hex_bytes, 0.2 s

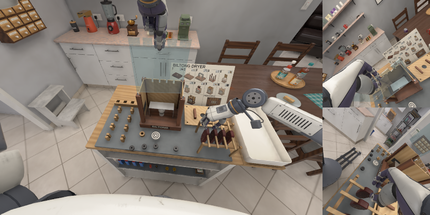R 237 508 308, 0 100 0, -99 0 11, 22, tips 15 28 124, 24 65 125, 6 65 125, -10 40 66, -22 39 60. L -4 170 417, 0 100 0, -11 0 -99, 0, tips 15 -40 124, 23 -54 125, 1 -52 125, -9 -36 64, -21 -41 52. Base. Head 6 50. Camera 692, 0 76 65, 100 0 0

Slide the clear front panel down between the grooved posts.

800800800800800800C6A8008008008008008008008008008008008008008008008017F580D802813855FFF800800800800800800800800800800800800800800800800800800800800
